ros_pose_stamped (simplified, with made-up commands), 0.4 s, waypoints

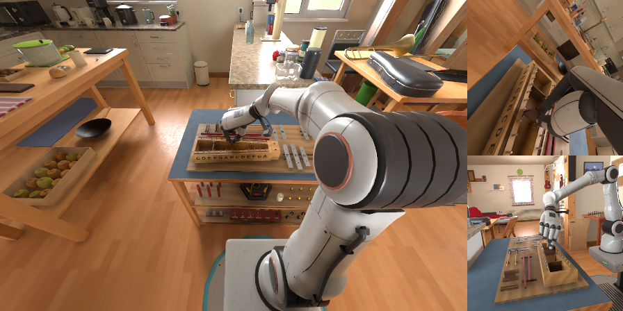R 575 165 844, 25 7 -97, 8 99 9, 0, tips 21 55 176, 23 75 178, 9 64 89, -14 61 79, -31 59 72. Base. Head 0 48. Camera 20 157 1349, 67 0 -74, 0 -100 0
pose: {position: {x: 0.5753, y: 0.1648, z: 0.8439}, orientation: {x: 0.046, y: 0.990, z: 0.040, w: 0.124}}
gripper: {position: 0.0000}
thumb: {thumb_x: 0.0212, thumb_y: 0.0549, thumb_z: 0.1762}
index: {index_x: 0.0233, index_y: 0.0751, index_z: 0.1782}
middle: {middle_x: 0.0088, middle_y: 0.0640, middle_z: 0.0888}
ring: {ring_x: -0.0142, ring_y: 0.0612, ring_z: 0.0792}
little: {little_x: -0.0312, little_y: 0.0593, little_z: 0.0719}
base: {forward: 0.0000, left: 0.0000, turn_left: 0.000}
head: {pan: 0.001, tilt: 0.836}

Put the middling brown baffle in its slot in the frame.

pose: {position: {x: 0.5753, y: 0.1648, z: 0.8339}, orientation: {x: 0.046, y: 0.990, z: 0.040, w: 0.124}}
gripper: {position: 0.0003}
thumb: {thumb_x: 0.0233, thumb_y: 0.0719, thumb_z: 0.1704}
index: {index_x: 0.0265, index_y: 0.0576, index_z: 0.1714}
middle: {middle_x: 0.0088, middle_y: 0.0630, middle_z: 0.0891}
ring: {ring_x: -0.0145, ring_y: 0.0616, ring_z: 0.0789}
little: {little_x: -0.0305, little_y: 0.0593, little_z: 0.0719}
base: {forward: -0.0001, left: -0.0001, turn_left: 0.000}
head: {pan: 0.003, tilt: 0.837}
